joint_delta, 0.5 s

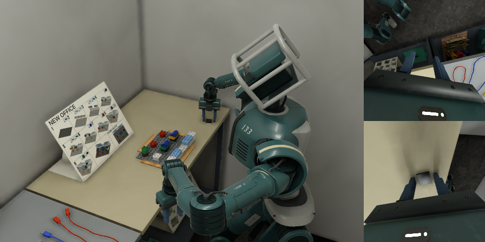R joints 85 113 -112 93 -90 64 -102, 184 -639 13, -1 -1 -100, -99 16 1, 46. L joints 101 46 -111 123 -91 75 22, 366 162 107, 0 0 -100, 81 58 0, 46. Torso joints 379. Base. Camera 350 1147 1103, -1 -85 -52, -100 1 1

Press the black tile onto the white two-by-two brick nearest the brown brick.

R500500500500500500500455 B500500500
